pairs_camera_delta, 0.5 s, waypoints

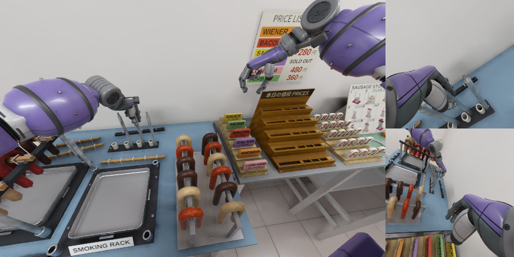R 218 -143 470, 0 76 65, -92 -25 30, 30, tips 15 24 124, 24 70 125, 7 69 125, -10 40 66. L -255 -35 582, 0 74 68, 13 67 -73, 8, tips 15 -33 125, 24 -55 126, 6 -56 126, -10 -40 66. Base. Camera 1309, 0 -76 -64

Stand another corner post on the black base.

R: grip=+1 thumb thumb_x=+0 thumb_y=+1 thumb_z=+0 index index_x=+0 index_y=+0 index_z=+0 middle middle_x=+0 middle_y=+0 middle_z=+0 ring ring_x=+0 ring_y=+0 ring_z=+0 | L: position x=+0 y=-7 z=-6 grip=-8 thumb thumb_x=+1 thumb_y=-14 thumb_z=-5 index index_x=-2 index_y=+7 index_z=-3 middle middle_x=+0 middle_y=+6 middle_z=-4 ring ring_x=+0 ring_y=+0 ring_z=-4 | base forward=+0 left=+0 turn_left=+0.0
